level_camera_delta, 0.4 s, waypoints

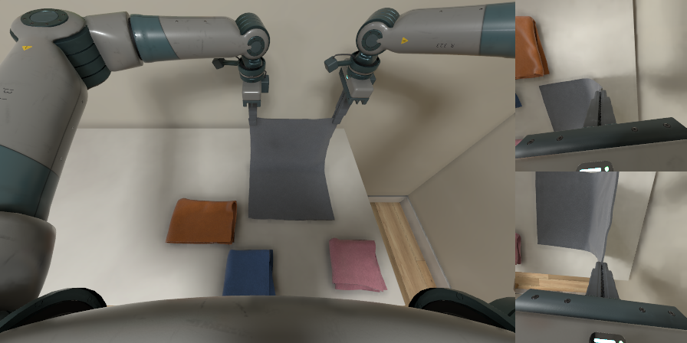R 257 445 515, 0 100 9, 1 -9 100, 3. L -15 455 520, 0 100 9, 1 -9 100, 3. Base. Head 0 55. Camera 1489, 0 82 57, 100 0 0

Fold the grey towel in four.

R500530450503500500497 L500530450503500500497 B500500500 E500500
